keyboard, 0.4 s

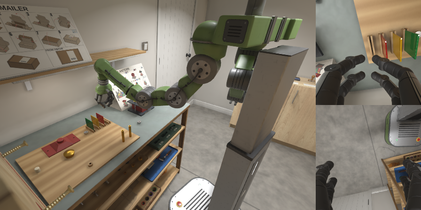R 634 545 1116, 0 100 0, -76 0 -65, 126, tips 18 -74 147, 18 74 147, -18 74 147, -18 -74 147. L -319 490 900, -10 99 13, -75 1 -66, 12, tips 19 14 147, 18 -14 147, -18 -14 147, -18 14 147. Base. Camera 635, 1 48 88, 100 -3 0

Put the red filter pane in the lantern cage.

L> a27 f24 s28 q11
